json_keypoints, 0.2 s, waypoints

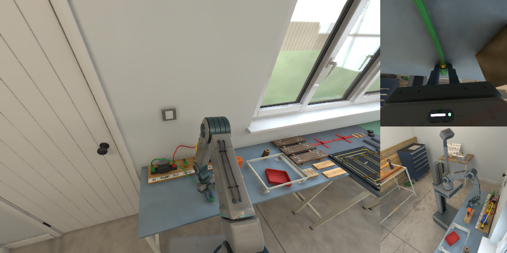R 395 4 15, -44 -27 -86, 53 -85 0, 20. Base. Camera 11 146 844, 81 -4 -59, -5 -100 0
{"arm": {"points": [447.1, 36.6, 118.3, 383.9, 21.0, 15.6, 405.3, -13.1, 15.4]}, "base": [0.0, 0.0, 0.000]}

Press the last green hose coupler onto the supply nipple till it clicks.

{"arm": {"points": [446.3, 36.4, 115.9, 388.2, 12.3, 13.3, 398.8, -4.6, 13.2]}}
